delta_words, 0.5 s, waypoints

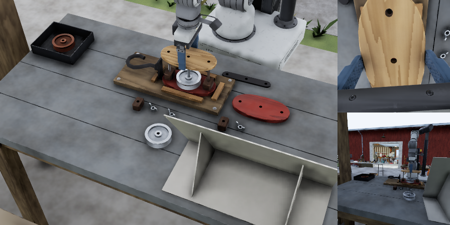R 25 972 1134, 0 100 0, -39 0 -92, 93. Base. Camera 1932, -3 73 68, 100 4 0

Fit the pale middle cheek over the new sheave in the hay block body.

R down 10 close 12 B500500500
